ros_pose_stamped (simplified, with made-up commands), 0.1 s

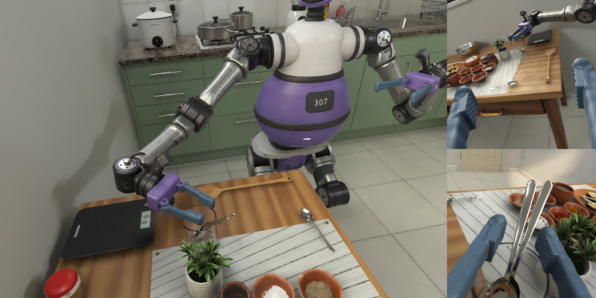R 635 -510 884, 58 79 -18, 80 -60 -3, 34. L 411 93 1002, 24 -97 -7, -97 -24 -5, 100. Camera 1068 -515 1321, -83 11 -55, 17 98 -6
right_pose: {position: {x: 0.6349, y: -0.5101, z: 0.8842}, orientation: {x: -0.689, y: -0.336, z: -0.569, w: 0.298}}
right_gripper: {position: 0.0336}
left_pose: {position: {x: 0.4109, y: 0.0929, z: 1.0018}, orientation: {x: 0.566, y: -0.463, z: 0.547, w: 0.408}}
left_gripper: {position: 0.1000}

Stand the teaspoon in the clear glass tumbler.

right_pose: {position: {x: 0.6280, y: -0.5094, z: 0.9055}, orientation: {x: -0.716, y: -0.329, z: -0.540, w: 0.296}}
left_pose: {position: {x: 0.4107, y: 0.0930, z: 1.0020}, orientation: {x: 0.566, y: -0.463, z: 0.547, w: 0.408}}
